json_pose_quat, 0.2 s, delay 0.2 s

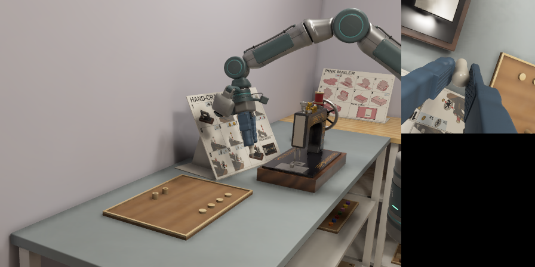R 651 -10 134, -23 25 -94, 36 92 15, 19. Base. Camera 675 1558 521, 8 -97 -23, -99 -10 5
{"arm": {"position": [0.651, -0.010, 0.134], "rotation": [0.136, -0.170, -0.970, -0.103], "gripper": 0.019}, "base": [0.000, 0.000, 0.000]}

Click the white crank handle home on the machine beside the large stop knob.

{"arm": {"position": [0.651, -0.011, 0.134], "gripper": 0.012}, "base": [-0.043, -0.093, -0.001]}
